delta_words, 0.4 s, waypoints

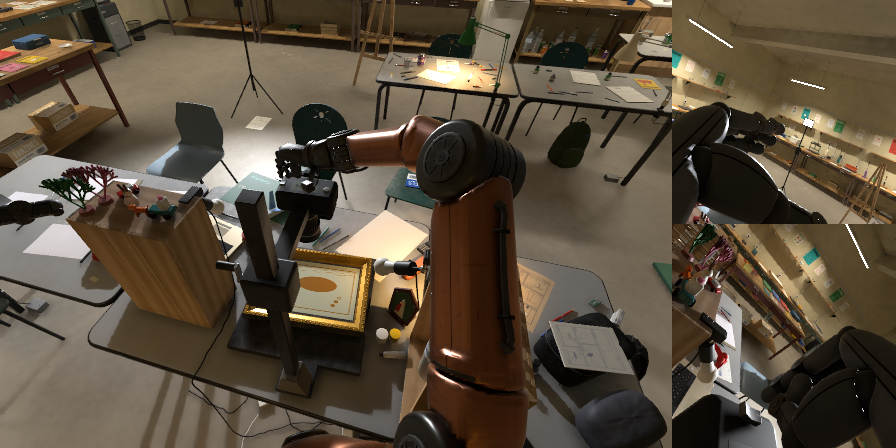R -131 478 642, -35 91 23, -75 -42 51, 0, tips 18 37 67, 15 40 105, 5 37 62, -8 34 56. L -268 157 216, 54 10 83, 76 38 -54, 81, tips 13 10 103, 18 -89 104, 3 -89 105, -11 -90 102. Camera 1893, 0 71 70, 100 0 0

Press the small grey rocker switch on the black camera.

R down 9t500500500m500500501r500500500 L right 0
